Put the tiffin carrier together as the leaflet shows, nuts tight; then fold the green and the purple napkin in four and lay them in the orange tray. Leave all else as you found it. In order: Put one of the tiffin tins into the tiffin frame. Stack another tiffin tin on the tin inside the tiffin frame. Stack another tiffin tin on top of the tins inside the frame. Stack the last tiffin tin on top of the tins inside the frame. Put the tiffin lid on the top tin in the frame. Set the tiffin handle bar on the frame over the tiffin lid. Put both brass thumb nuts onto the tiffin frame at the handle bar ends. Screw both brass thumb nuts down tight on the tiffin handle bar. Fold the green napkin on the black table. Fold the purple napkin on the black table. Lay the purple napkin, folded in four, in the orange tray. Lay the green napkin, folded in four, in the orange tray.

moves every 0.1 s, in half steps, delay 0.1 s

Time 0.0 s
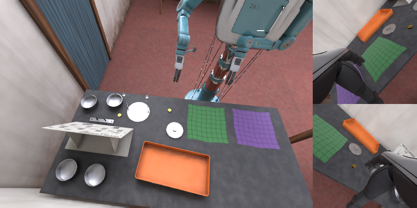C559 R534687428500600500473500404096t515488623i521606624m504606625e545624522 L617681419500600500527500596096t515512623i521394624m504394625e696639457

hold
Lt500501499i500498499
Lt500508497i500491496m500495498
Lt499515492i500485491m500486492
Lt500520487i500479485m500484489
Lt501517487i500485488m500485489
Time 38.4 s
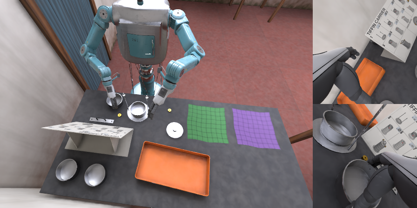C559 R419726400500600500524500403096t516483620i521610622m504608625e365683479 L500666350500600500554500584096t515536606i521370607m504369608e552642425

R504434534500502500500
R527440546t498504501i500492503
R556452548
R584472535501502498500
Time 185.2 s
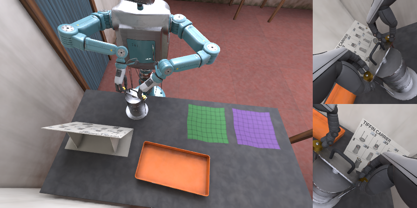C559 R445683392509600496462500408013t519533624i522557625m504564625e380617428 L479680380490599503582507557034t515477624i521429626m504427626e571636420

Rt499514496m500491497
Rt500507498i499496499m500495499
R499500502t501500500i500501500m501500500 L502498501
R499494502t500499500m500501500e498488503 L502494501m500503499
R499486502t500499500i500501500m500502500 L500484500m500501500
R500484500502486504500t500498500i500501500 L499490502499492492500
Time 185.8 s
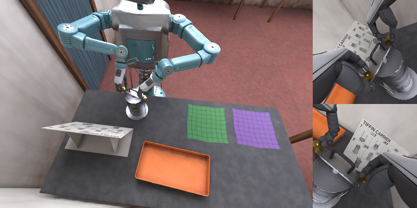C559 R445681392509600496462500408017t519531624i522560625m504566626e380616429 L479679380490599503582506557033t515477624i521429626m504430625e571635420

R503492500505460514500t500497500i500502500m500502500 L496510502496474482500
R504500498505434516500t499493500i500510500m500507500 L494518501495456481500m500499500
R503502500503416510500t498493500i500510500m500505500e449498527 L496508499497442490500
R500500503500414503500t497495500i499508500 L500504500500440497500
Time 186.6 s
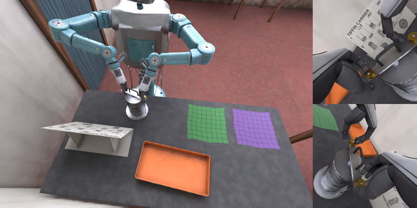C559 R445681393500600500543500410034t516523624i521571625m504572626e367615437 L479680380500600500539500592033t515477624i522429626m504428625e562632415

Li499499500
hold
L498498496
L493490492501500498500
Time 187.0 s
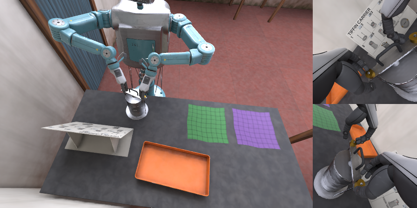C559 R445681393500600500543500410034t515523624i521571625m504572626e367615437 L479680380500600500539500592034t515477624i521429625m504428625e562632415

L489490489
L489506489
L493514492
hold
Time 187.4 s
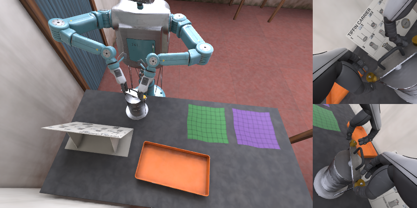C559 R445681393500600500543500410034t515523624i521571625m504572626e367615437 L477681377501600501539499592034t515477624i521428626m504428626e559632414

hold
hold
R496506502500508500500t500502500i500498500m500496499 L497506500500508500500t500497500i500503500m500503500
R493512502500514500500t500508500i500492500m500491499 L497510500499512502500t500492500i500509500m500509500
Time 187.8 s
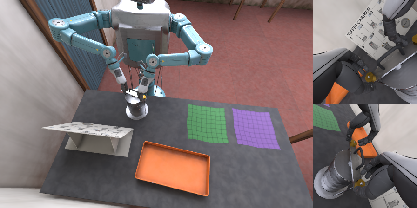C559 R445681393500600500541500409033t515523624i521570625m504571625e367615437 L477681377501600500541499591033t515477624i521429626m504429626e559633414

R494512501500510500500t500503500i500497500m500498500 L500510500500510503500t501498500i500502500m500501500
R497508500t500508499i500496499m500498500 L500508500t501488497i500508498m500504498
Rt501518495i500490497m500495498 L500504500500500500500t500497500i500505500m500505500
Rt503528490i499483494m501490496 Lt500502500i500502500m500504500
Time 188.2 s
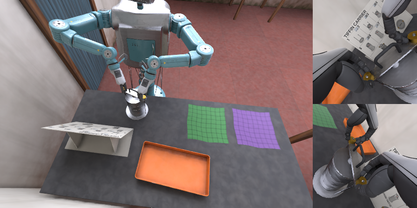C559 R444683393500600500537500407021t515529624i521565625m504566625e367616437 L477683377500600500545500589021t515470624i521435625m504434625e560634415

R500500497t503526490i499484495 Li500499500m500504501
Rt502526489i499483494m500491497 L500502500500504500500t501490498i500507498m500502499
Rt502526489m500491497 L500502500500516500500t502479494i500514495m500505497
L500500500500532500500t502479493i500515495m500506496
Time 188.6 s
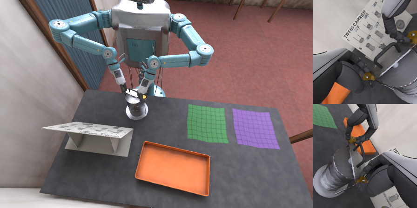C559 R444683393500600500537500407015t516532623i521562624m504564624e367616437 L477683377500600500549500587018t515470624i521436625m504437625e561634415

L499500502500546500500t502480493i499515495m500507497
L500500500500556500500
L500500500500560500500t501481494
L502500501500558500500t500480493
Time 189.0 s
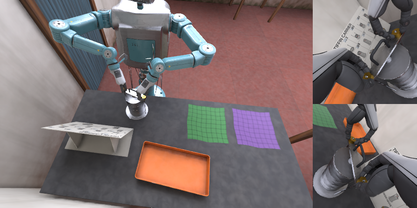C559 R444683393500600500537500407015t517532623i521562624m504563624e367616437 L477683378500600500578500562016t517469624i521437625m503438624e565635417

L502500501500552500500
R501500498500502500500 L499500502500542500500e497500498
R501500498500514500500 L499500502t500479493i499515495
R501500498500524500500 L499500502500500500500t500477491i499517494m501507497
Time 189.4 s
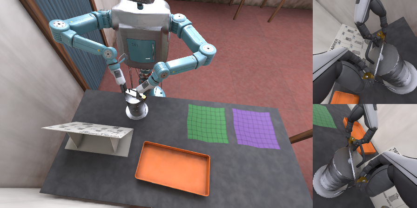C559 R444683393500600500533500406015t516532623i521561624m504563624e367617436 L477683378500600500593500538016t517469624i521437625m503438625e565635417

R500500497500534500500 L500500500500484500500t500474490i499518493m501508497
R498500499500542500500e533492480 L500500500500476500500t500473489i499519493
R498500499500546500500 L500500500500476500500
R498500499502546501500 L501500498500480500500t501474490i499518493
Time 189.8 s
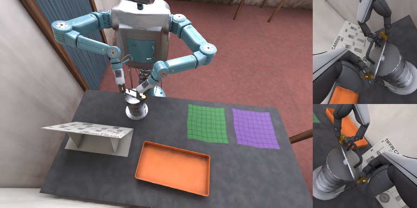C559 R445683393501600500505500400015t512533623i521560624m504565625e373616432 L477683378500600500586500550016t515468624i521438625m503437625e565634417

R497500500502540501500t506525490i499487495m500488496 Lt502476490
R497500500500532500500 Lt503477491i499517493
R497500500500520500500 Lt503478492i499516494
L501500498t503479493m501508497
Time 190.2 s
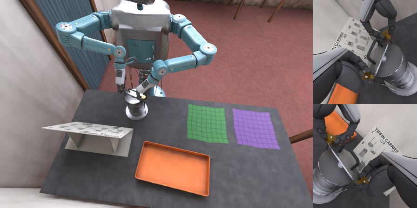C559 R445683392501600500484500401015t511533623i521559624m504566625e378616430 L477683378499600500584500554016t514468623i522438625m503437625e565634417

Rt509524490 Li498515495
hold
Rt507518494i499491497m500490497 Lt502484495i499511496m501506498
Rt502506498i500497499m500496499 L501498498t501495499i500504499m500502500
R499496502t499500500i500501500m500501500 L501496498t500501500i501500500m500499500
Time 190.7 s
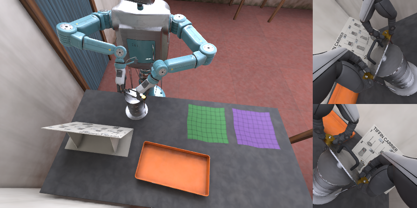C559 R445683392501600500482500402016t511532623i522560624m504567626e379616429 L477683378499600500584500554017t514469624i522437625m504437626e565634417

R500488503t500499500i500501500m500501500 L501490498t500501500i500499500
R502482501502496501500t500499500i500502500m500502500 L501482498498494499500t500501499i500499499m500498499
R499488502502470501500t500498500i500502500m500502500e476490514 L500486500498470499500t500502499i499498499m500498499
R499498502502442501500t501493500i500506500m500505499e455498526 L500498500501444498500t500506500i500495500m500494500
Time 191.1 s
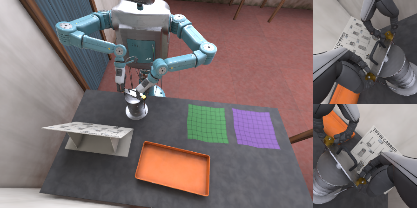C559 R445680393500600501490501400020t511531623i522562624m504569626e377614431 L477680378500600500579500562021t514471623i522435625m503434625e565632417

R497502500500428500500t502492501i500507501m500503500 L501502498501430498500t500507501i499494501
R497502500500430500500t503494501i499506501m500501500 L501500496500432500500
R499500502498456499500t503497501i499504501 L500500497499458502500m501498500
R500498500498484499500 L500500500500484500500t501501500i500499500
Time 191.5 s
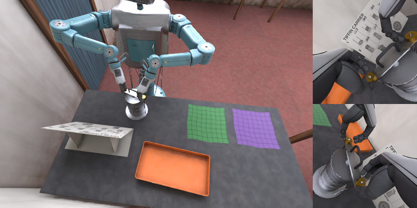C559 R444681393499600500535500406033t514523624i521570625m504572626e367616436 L477680377500600500546500589033t514477624i521430626m504429625e561632415

hold
Ri500501500
R498502499t501503500i500497500m500497500 L500502500t500497500i500504500m500503500
R495506496500498500500t501509500i500492500m500491500 L497508500t500491500i500506500m500508500e498496499
R495512494500496500500t501503500i500498500m500498500e499500502 L494514501499498502500t500490500i500506500m500510500
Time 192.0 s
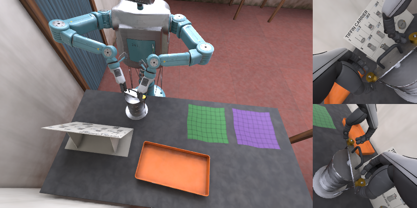C559 R444681393500600500536500407030t515524624i521569626m504570626e366617437 L477681377500600500544499590030t515476624i521431626m504430625e560631414

R496512495501496498500t501513497i500492498m500496498 L494512501t500496500i500506500m500505500
R497508498t500499500i500495500m500495500 L499508502t500501500i500502500m499500500
R498506499t500507498i500496499m500497499 Lt501489497i499507498m500502499
Rt501517495i500490497m501495498 L501504498t503478492i499513495m500507497
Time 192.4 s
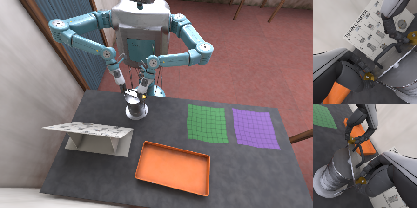C559 R444682392500600500538500408020t516528624i521563625m504563625e366617437 L476683377500600500544500590020t515471624i522436626m504436626e560632414

Rt502529489i499484493m501493496 Lt503475491i499516494m501509497
Rt502529489i499484494 L501500498500502500500t502481493i499512495m500507497
Ri499483493m500491497 L501500498500512500500
L501500498500524500500t501482494i499512496
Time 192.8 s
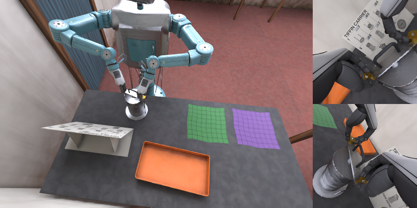C559 R444683392500600500538500407016t517531623i521562625m504563624e366617437 L476683378500600500545500589016t516469624i521438625m504437625e560632415

L501500498500536500500t501479492i499514495m501507497
L500500500500542500500t501476491i499516494m501508497
L500500500500538500500t500473489i499518493m501508497
R498502499502502501500 L500500500500530500500
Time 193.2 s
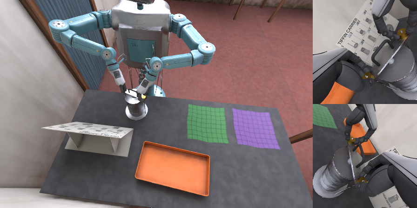C559 R444683392500600500538500407015t518532624i521561624m504562624e366617437 L477683377500600500566500575015t519468623i520437625m504438624e564632416

R500502497500512500500 Lt497474489i500519493
R500502497500526500500 L500500500500500500500t496475490
R498502499500536500500t499526490i499485494m501492497 L500500500500488500500
R498502499500542500500 L498500499500482500500t495476490i499518493
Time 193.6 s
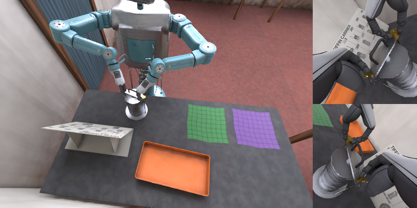C559 R444683392500600501526500403015t517531624i521560624m504562624e369617435 L477683377500600500571500570015t520468623i522437625m504438624e564632416

R498502499500538500500 L498500499500482500500
R497502498499530502500t503525490i499486495 L500500500500486500500t495478491i498516494
hold
R496502499502506501500t505524491i499488495 L501500498
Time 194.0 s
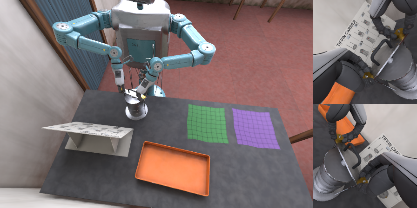C559 R444683392500600500503500400015t513532623i522559624m505564625e373617432 L476683378500600500563500577015t517467623i522437625m504437625e563633416

Rt506524491
Rt506523491
R497500500t505518494i498491497m500492497 Lt497484495i499512496m500506498
Rt501506498i499497499m500497499 L501498498t499494498i500504499m500502499
R497498500t500499500i500501500m500501500 L501496498t500501500i500499500m500499500
R497490500t500499500m500501500e500486503 L501488498i500499500m500499500
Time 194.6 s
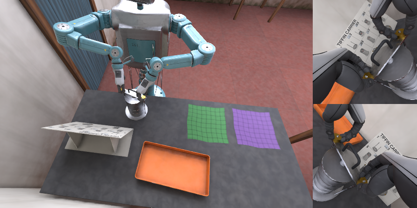C559 R444683392500600500501500400017t513531623i522560624m505565625e374617432 L476683378500600500563500578017t517469624i521437625m504436625e563633416

R497482500500498500500t500499500i500501500m500502500 L501482498500498500500t500501500i500499500m500498500
R499486502500478500500t500498500i500501500m500502500 L501486498500486500500t500502500i500498500m500498500
R500498500500458500500t500494500i500506500m500505500 L500498500501476498500t499506500i500495500m500494500
R498502499498450499500t501493501i500508501 L498502499501470498500t499507500i500495500e483492492
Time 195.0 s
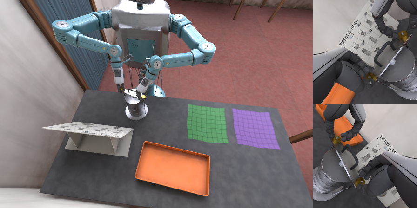C559 R444680392499600501511501401021t513529623i522562624m505568625e370616434 L477680377500600500557500582022t517471624i521434625m504434625e562631415

R497502500498452499500t502495501i499507501 L500502497500472500500i500496500
R499500502500470500500 L501500498500482500500t499503500
Ri499502500
Rm499500500 Lt499501501
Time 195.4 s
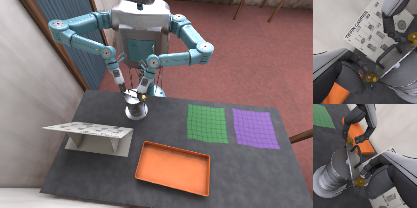C559 R443681392500600500538500407033t514522624i521570625m505571625e366617437 L477681377500600500543500590033t516477624i521429625m504429625e560630414

Ri500501500 L500500500
Rt501504500i500498500m500497500 Lt500498500i500503500m500502500
R500506497501498498500t501509500i500492500m500492500 L497506500500498500500t500492500i500508500m500508500
R499512494501496498500t500506500i500490500m500490500 L494512501t500496500i500503500m500502500
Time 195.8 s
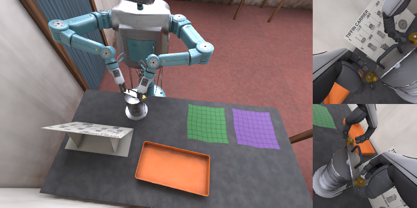C559 R443681392500600500538500407030t515524625i521570625m504569625e366617437 L477681377500600500543500590031t515477624i521431625m504430625e560630414

R500512497t500505500i500495500m500495500 L494512501t500491498i499504499m500502499
R498508499t500501500i500501500m500500499 L497508500t500499500i500502500m500502500
R500506500t501513496i500495498m500498498 L500506500t500501500i500504500m500504500
Rt502524491i499486495m500494497e503492500
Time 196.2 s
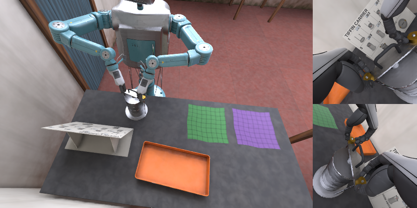C559 R443683392500600501539500408020t515528625i521563625m504563624e365618437 L476683377500600500542500591021t515472624i521436625m504435625e559632414

Rt503528489i499483494m500492497 Lt500499500i500502500
R500500497500502500500t503529488i499482493m501491497 Lt501488497i499506498m501503499
R500500497500518500500t502528489 Lt501482495i499510496m501504498
R500500497500534500500 Lt502481494i499512496m500506498
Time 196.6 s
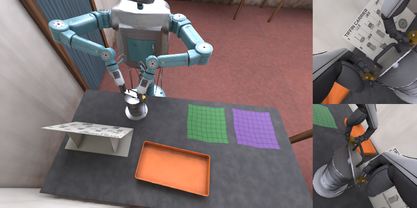C559 R443683391500600501534500406016t517531624i521562625m504562624e366617437 L476683377500600500542500591018t515470624i521438625m504437625e559631414

R501500498500548500500 Lt502480494i500512496m500506498
R498500499500558500500 Lt502479493i500513495m500507497
R498500499499562502500t502525490i499486494m500490496 Lt502477492i499515495m501508497
R497500498499562502500e546492473 Lt502474490i498517493m501509496
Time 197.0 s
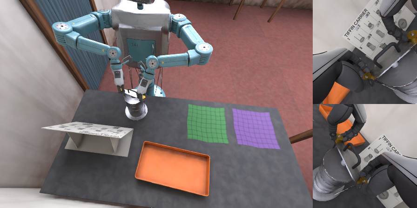C559 R443683391501600500501500400015t513532623i521560624m505564625e371618433 L476683377500600500542500591016t516469624i522439625m504437624e559631414

R496500499500554500500t507523491i499489495m500488495 Lt502472489i498518493m501510496
R494500501502544501500
R496500502502526501500t510523492i499490497 Lt502473489
Rt508524491i499489496m500489496 Li499518493m500509497
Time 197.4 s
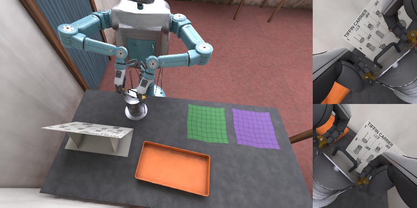C559 R444683391502600499468500405015t510532623i521559624m505565625e380618428 L476683377499600501544499590016t516469624i521438625m505437624e559632414

R496500499504508505500
Lt502475490i499517494m500508497
Lt502476491i499516494
Rt506517495i499492497m499492498 Lt501482494i499512496m500506498
R498498499t502506499i500497499m500497499 L500498500t500494498i500504498m500502499
R500496500t500499500i500501500m500501500 L499496502t500501500i500499500m500499500
R500488500 L499488502t500501500
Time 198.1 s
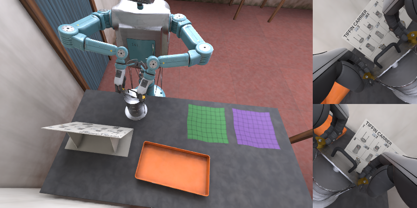C559 R444683391502600499467499406017t509531623i521559624m505566626e381618428 L476683377498600502544499590018t516470624i522437625m504436625e559632414

R501482498504502505500t501499500i500502500m500502500 L499482502t500501500i499499500m500498500
R501488498505482506500t501498500i500502500m500502500 L499486502495496494500t500502500i500498500m500498500
R503498500505458509500t502494500i500507500m500505499e481490511 L500496500493494492500t500506500i500494500m500494500
R500502500504436508500t503493501i500508501m500504500 L501500498t499506500i500494500
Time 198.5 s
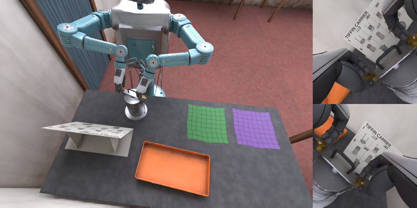C559 R444680391500600500476500403022t510529623i521562624m505569626e378616430 L476680377500600500543500590022t516472624i521435625m504434625e558630414

R499500502502424504500t504495501i500507501m499502500 Lt499505500i500495500
R499498502500428500500i500505501e446502534 L501498498498498499500m500498500
R497500500501440498500t502499500
R497500500500466500500t502499500
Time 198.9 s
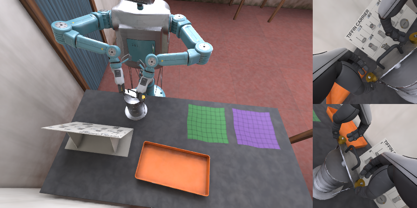C559 R443680391497600500527500404033t514523624i521570625m504572625e368616436 L476680377502600498541501591033t515477624i521429625m504429625e558630414

R500502500500488500500
hold
R500500500
Rt500503500i500497500m500497500 L500502500t500498500i500503500m500502500
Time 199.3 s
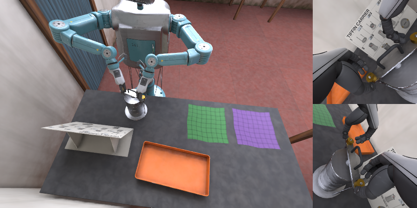C559 R443681391497600500537501407034t515522624i521571625m504572625e367617436 L476680377502600499541501591034t515478624i521429625m504429625e558630414

R494506501500498497500t500508500i500492500m500491500 L497506500502502501500t500492500i500508500m500508500
R493512502502496494500t500503500i500498500m500499500 L497512500502504504500t500497500i500503500m500503500
R496512502t501512497i499492498m500496498 L497512500t500492499i500505499m500502500
R498508499t501512497i499493498m500497498 L500510500t499500500i500502500m500502500
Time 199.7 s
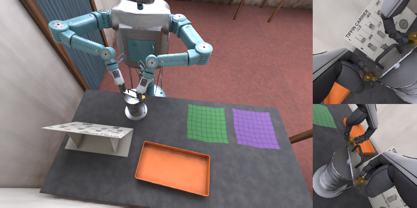C559 R442682392500600501538501408023t515528624i521565625m504567625e365618438 L476682377500600499542501591023t516472624i521434625m504433625e558632414

Rt501512497i500493498m500496499 Li500504500m500505500
Rt501512497i500494498m500497500 Lt500503500i500499500
Rt501513497i500492498 Lt500499500i500501500m501500500
Rt501515496m500497499 Lt501489498i499507498m501502499
R500502497500512500500t502516496i499491498m500497499 Lt502480494i499513496m500505497
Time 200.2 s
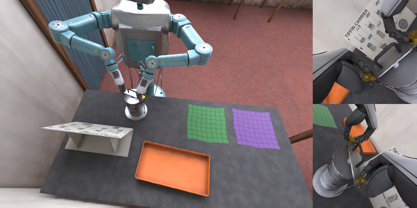C559 R442683392500600501538501408019t515530624i521563625m504564624e365619438 L476683377500600499542501591021t515472624i521436625m504436625e558632414

R500502497500526500500t502517495i499490497m500496499 Lt502480493i499513495m500507497
R500502497500536500500t502518494i499489496 Lt502481494i499513496
R500502497499542502500t503519494i500488496m500495498 Lt502481493i499514495m501507497
R500502497499540502500t504520493 Lt502480493i499515495
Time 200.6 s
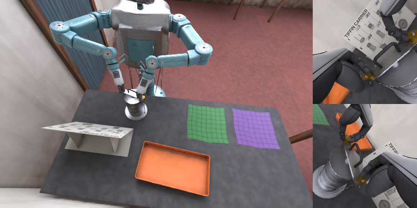C559 R442683392500600501520501402018t513530624i521562624m504564625e369619435 L475683377500600499542501591017t515469623i521437625m504437624e558632414

R500502497500530500500t505521493m501494497e521494486 Lt502478492i499516494m500508497
R498502499500516500500t504522492i499488496m501492497 Lt502475491i499518494m500509497
Lt502473490i499519493
Rt505523492i498488496m500491497 Lt502473489
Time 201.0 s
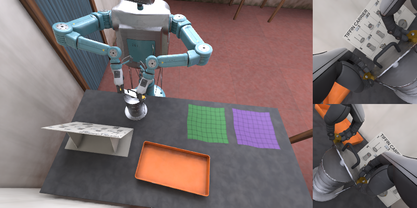C559 R443683391500600500502500400016t514532623i522561624m505564624e372618433 L475683377500600499542501591016t515469624i521438625m504438625e558632414

Rt505524491i498487495
Rt504519494i499490497m500493498 Lt502480493i500514495m501507497
R498500499t501506498i500496499m500497499 L501498498t500493498i500505498m500502499
R498498499t500499500i501500500m500501500 L501496498t500501500i500499500m500499500
R498490499t500499500i500501500m500501500 L501488498t500501500i499499500m500499500
R497482500500498500500t500499500i500502500m500502500 L501482498t500501500i499499500m500498500
R500488500500480500500t500499500i500502500m500503500 L500488500503500500500t500501500i500498500m500498500
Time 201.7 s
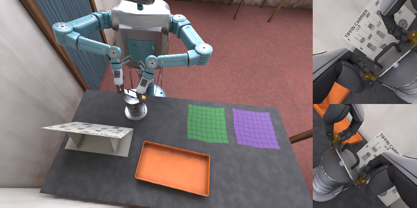C559 R442681391500600500502500400020t514529624i522562625m504565625e371617433 L476681377500600499542501591021t515472624i521436625m504436625e558631414

R500500500500460500500t500494500i500506500m500506500 L500498500t500505500i500494500m500494500
R498504499500450500500i499507500m500504500 L500500497t500506500i500494500m500494500
R498500499500452500500t501495500e470500522 Li500495500
R500498500498470499500i499503500
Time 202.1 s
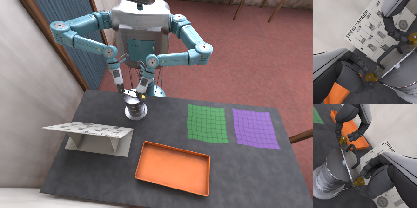C559 R442681391500600500530500405030t514524624i522568625m504571625e365618437 L476680377500600501542499591031t515476624i521430625m504430625e558631414

R502498501498488499500i500502501
hold
R500502500m500501500 L500502500
hold
